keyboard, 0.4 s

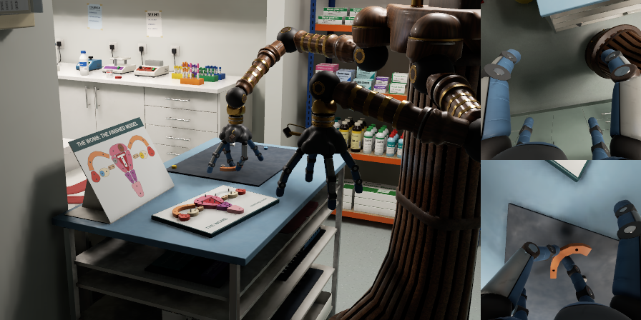R -14 721 2331, 0 100 0, -62 0 79, 13, tips 0 -16 178, 128 0 170, 0 16 179, -136 0 166. L 221 540 1535, 0 100 0, -16 0 99, 195, tips 0 110 179, 110 0 179, 0 -110 179, -110 0 179. Base. Camera 774, 0 29 96, 100 -1 0

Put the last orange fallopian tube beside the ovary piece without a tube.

R> a6 r17 s28 q23 x13 index -1 0 0 ring 8 0 4
